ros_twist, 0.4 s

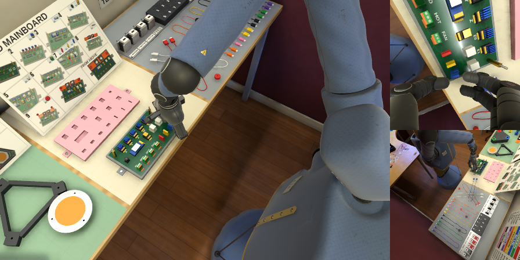R 577 -54 781, 9 -17 -98, 91 -38 15, 23, tips 0 -23 159, 15 24 160, -15 21 160. Base. Camera 235 357 1618, 27 -44 -85, -83 -56 3

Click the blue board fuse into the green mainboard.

twist: {linear: {x: -0.004, y: 0.001, z: 0.030}, angular: {x: 0.06, y: 0.01, z: -0.87}}
gripper: {position: 0.017}
thumb: {thumb_x: 0.000, thumb_y: 0.006, thumb_z: -0.003}
index: {index_x: 0.000, index_y: -0.003, index_z: -0.001}
middle: {middle_x: 0.000, middle_y: -0.004, middle_z: -0.004}
cmd_vel: {linear: {x: 0.000, y: 0.000}, angular: {z: 0.000}}
